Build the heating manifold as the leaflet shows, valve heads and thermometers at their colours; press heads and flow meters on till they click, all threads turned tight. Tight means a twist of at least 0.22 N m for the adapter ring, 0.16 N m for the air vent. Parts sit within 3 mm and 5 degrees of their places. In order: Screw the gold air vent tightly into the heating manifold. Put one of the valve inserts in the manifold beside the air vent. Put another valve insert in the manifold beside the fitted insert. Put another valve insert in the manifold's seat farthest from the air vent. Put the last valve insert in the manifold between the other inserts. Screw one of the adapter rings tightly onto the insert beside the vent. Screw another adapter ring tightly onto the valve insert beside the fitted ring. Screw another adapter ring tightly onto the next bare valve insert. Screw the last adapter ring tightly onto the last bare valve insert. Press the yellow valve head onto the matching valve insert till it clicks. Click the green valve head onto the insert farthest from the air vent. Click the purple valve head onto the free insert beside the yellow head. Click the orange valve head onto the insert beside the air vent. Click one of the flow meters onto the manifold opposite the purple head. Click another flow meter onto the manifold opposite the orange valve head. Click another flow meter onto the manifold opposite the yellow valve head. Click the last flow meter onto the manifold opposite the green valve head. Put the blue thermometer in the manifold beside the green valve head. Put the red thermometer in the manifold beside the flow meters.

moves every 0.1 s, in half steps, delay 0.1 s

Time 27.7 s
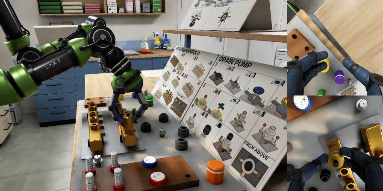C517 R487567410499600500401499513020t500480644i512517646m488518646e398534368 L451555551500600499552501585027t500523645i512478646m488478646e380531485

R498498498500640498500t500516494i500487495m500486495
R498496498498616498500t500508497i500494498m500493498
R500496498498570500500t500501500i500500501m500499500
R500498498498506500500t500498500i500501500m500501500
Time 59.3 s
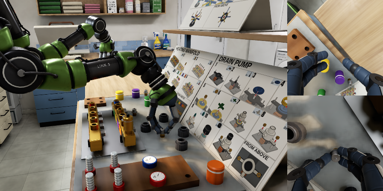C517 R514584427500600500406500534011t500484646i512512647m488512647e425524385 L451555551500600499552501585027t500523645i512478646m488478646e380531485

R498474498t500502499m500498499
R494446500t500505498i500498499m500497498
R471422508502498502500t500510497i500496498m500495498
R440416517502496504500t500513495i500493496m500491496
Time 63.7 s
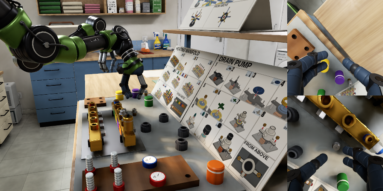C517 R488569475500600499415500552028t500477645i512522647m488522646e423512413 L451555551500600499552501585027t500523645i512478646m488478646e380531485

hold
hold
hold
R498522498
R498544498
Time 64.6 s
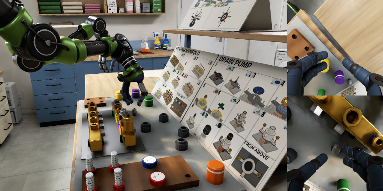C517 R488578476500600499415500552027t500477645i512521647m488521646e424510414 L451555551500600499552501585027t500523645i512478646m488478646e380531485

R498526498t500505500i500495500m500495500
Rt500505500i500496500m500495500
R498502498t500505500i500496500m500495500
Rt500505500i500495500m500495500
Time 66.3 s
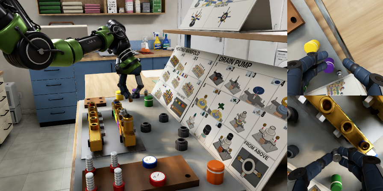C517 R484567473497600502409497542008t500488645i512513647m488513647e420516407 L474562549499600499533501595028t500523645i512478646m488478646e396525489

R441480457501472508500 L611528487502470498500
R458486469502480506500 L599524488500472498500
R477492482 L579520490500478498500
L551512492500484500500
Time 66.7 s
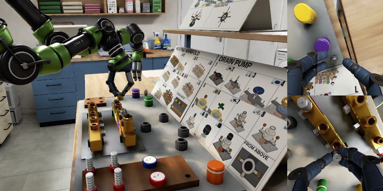C517 R474563466493600502404493526008t500488645i512513647m488513647e413523399 L493567548500600500515500599028t500523645i512478646m488478646e412516493

L524506496
hold
hold
Rt500508497
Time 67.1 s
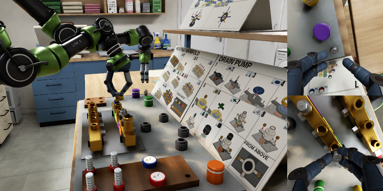C517 R473562465492600502403492524008t500488645i512513647m488513647e413524398 L500569547499600500508501600028t500523645i512478646m488478646e419510494

hold
hold
hold
L500498498
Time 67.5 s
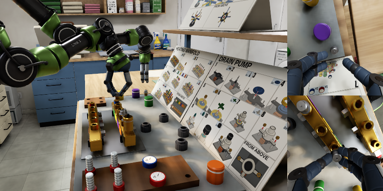C517 R473562465492600502403492524009t500488645i512513647m488513647e413524398 L500569547500600500508500600028t500523645i512478646m488478646e419510494

hold
L500496498
hold
R498500496
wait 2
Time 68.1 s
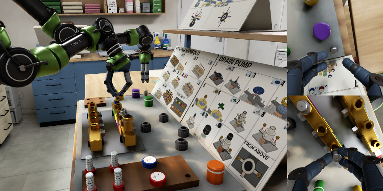C517 R473562465492600502403492524009t500488645i512513647m488513647e413524398 L500569547500600500508500600028t500523645i512478646m488478646e419510494

R500510498
R500522496502498498500
R500532496
R498532496
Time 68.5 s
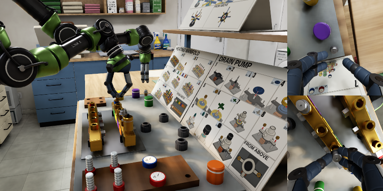C517 R473564465493600502403492524009t500488645i512513647m488513647e413524397 L500569547500600500508500600028t500523645i512478646m488478646e419510494

R498530498
R498528498
hold
hold
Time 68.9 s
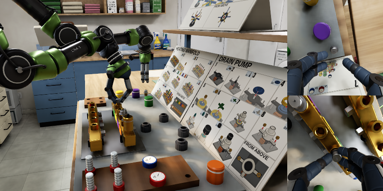C517 R473570465493600503403493523008t500488645i512513647m488513647e412525396 L500569547500600500508500600028t500523645i512478646m488478646e419510494

R498502496
Ri500489495m500489495
hold
hold
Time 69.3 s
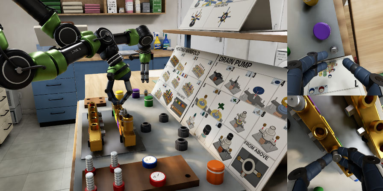C517 R473571465493600503403493523008t500487645i512513647m488513647e412525396 L500569547500600500508500600028t500523645i512478646m488478646e419510494

Rt500504499i500494498m500495498 L498520496
R498498496t500501500i500500501m500500501 L498542496
R498496496t500499500i500502500m500502500 L498562494
R498494498t500497500i500503500m500503500 L500566496502500498500t500496500i500504500m500504500
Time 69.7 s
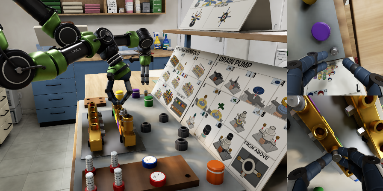C517 R473571465493600503403493523010t500487645i512514647m488514647e412525396 L500573547500600500508500600028t500523645i512478646m488478646e419509494

R498480498t500496500i500504500m500504500 L498558496t500495500i500505500m500505500
R498464498t500495500i500505500m500505500 L496544498t500495500
R498456498 L496524498t500495500i500505500m500505500
R498458498t500497500m500502499 L496510498t500495500i500505500m500505500
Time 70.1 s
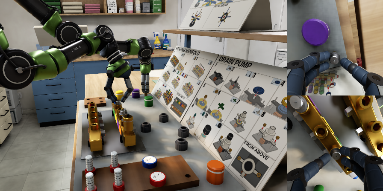C517 R473567465493600503403493523020t500481645i512519647m488519647e412525396 L500584547500600500508500600017t500517645i512483646m488483646e421508495

R498472498 Lt500495500i500505500m500505500
R500484498 Lt500495500i500505500m500505500
Lt500501500i500505500m500505500
Lt500501500i500501500m500506500
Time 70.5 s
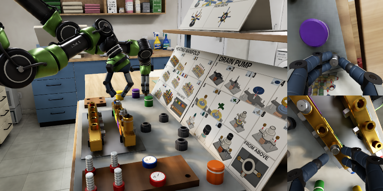C517 R473563465493600503403493523023t500480645i512519647m488519646e412524397 L500584547500600500508500600010t500515646i512487647m488487647e421508495

R498498498 Lt500494498i500503499m500503499
Lt500488496i500505498m500504498
Lt500485494i500507496m500506496
Lt500488495i500509496m500508496
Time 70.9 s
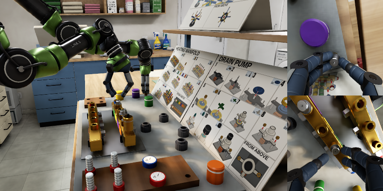C517 R473563465493600503403493523023t500480645i512519647m488520646e412524397 L500584547500600500508500600009t500513646i512487647m488487647e421508495

R498498498 Li500511496m500510496
Lm500511496
R498498498
hold
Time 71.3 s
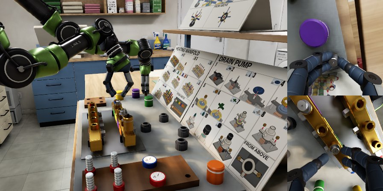C517 R473563465493600503403493523023t500480645i512519647m488520646e412524397 L500584547500600500508500600008t500512645i512486647m488487647e421508495

hold
R512496475 L498470496500502500500
R526494448t500495500i500504499m500504500 L497444490500504500500
R545490413500500498500t500487500i500512499m500512500 L489430457498510500500
R555488392t500487500i500513500m500513500 L479436416498516500500
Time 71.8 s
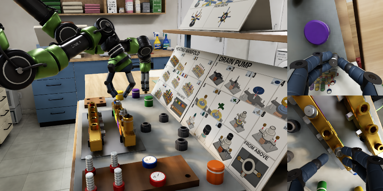C517 R476562460493600503403493523027t500477645i512521647m488522646e412525395 L500579546500600500509500600008t500512645i512486647m488487647e420509494

R562488379498500496500 L469452383498522502500
R564486375 L465464367498526502500
R566486377 L463474363496526502500
R564488377498502498500 L463478363496526502500
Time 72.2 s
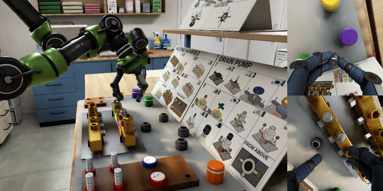C517 R488560438495600503403494523050t500466645i512533647m488533646e413529384 L494570525500600499524501597008t500512645i512486647m488487647e408521483

R566488377498500496500 L465480363496526502500
R564488377498500496500 L465480363496526502500
R566486377498500496500 L465480361496526502500t500491496i500511495
R566486377 L463480361496526502500
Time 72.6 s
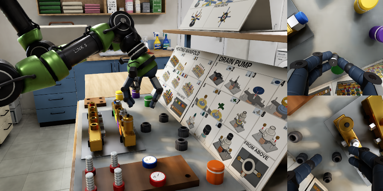C517 R499558417496600502403496523050t500466645i512533647m488533646e414530377 L489567502499600497538503593008t500512645i512486647m488487647e398527474

R566488377498500496500 L465480363496524502500
R566486377496500496500 L465480363496524502500
R566486377 L465478363496524504500
R564486379498500496500 L463478363496526504500
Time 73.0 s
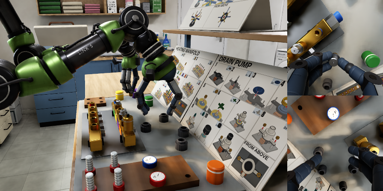C517 R511556397498600501403498523050t500466645i512533647m488533646e418529372 L483564479498600496551505586008t500512645i512487647m488487647e391529468

R564488379498500496500 L465478365496526504500
R562488383 L466482369496526502500
R552488400 L472494395496520502500
R538490425498500498500 L480506426498514502500
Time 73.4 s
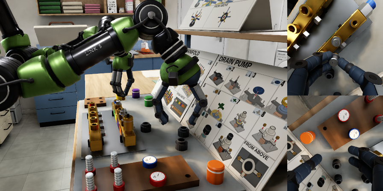C517 R521555379499600501403499523050t500466645i512533647m488533646e423528369 L478561459496600495562506579008t500513645i512487647m488487647e388530464

R522494456 L487510461
hold
hold
hold
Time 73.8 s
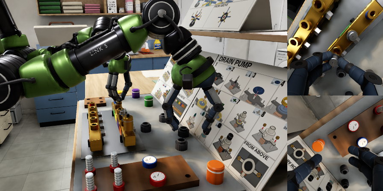C517 R525554371499600500403499523050t500466645i512533647m488533646e427526366 L476562452495600495565507576008t500513645i512487647m488487647e387531462

hold
Lt500491497m500511495
R498498502 L498498502
L498500504
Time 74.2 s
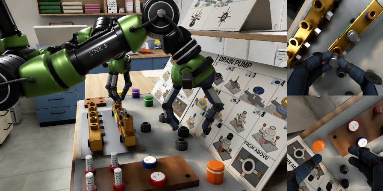C517 R525554371500600500403500523050t500466645i512533647m488533646e427526366 L476563452495600495565507576008t500513645i512487647m488487647e387531462

R498498504
hold
hold
hold
